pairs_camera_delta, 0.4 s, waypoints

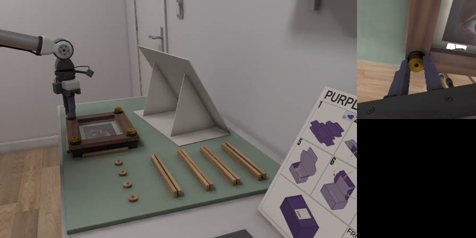R -383 -23 1299, 3 95 32, 64 23 -73, 23. Base. Camera 456, -4 -95 -32

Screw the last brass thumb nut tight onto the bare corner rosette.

position x=+0 y=+1 z=+1 rotation rx=+0.0 ry=-0.5 rz=-0.2 grip=+10 | base forward=+0 left=+0 turn_left=+0.0
